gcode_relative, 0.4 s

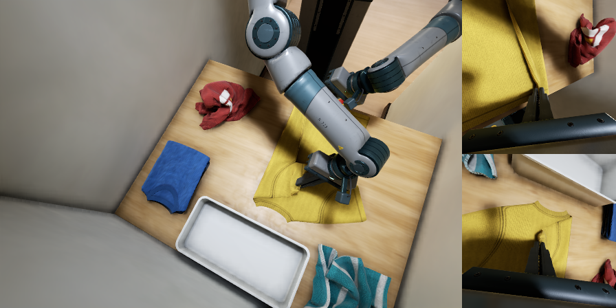R 593 46 35, 14 -39 -91, -14 -92 37, 3. L 285 13 30, -9 -60 -80, -12 -79 60, 3. Camera 789 -23 812, -27 -21 -94, -31 94 -12

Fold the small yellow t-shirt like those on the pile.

T1 G91 G1 X-0.1 Y0.0 Z-0.8 A0.0 B0.0 C0.0 S2.6
T2 G91 G1 X0.5 Y-0.5 Z-0.8 A-0.2 B-0.2 C-0.1 S0.9
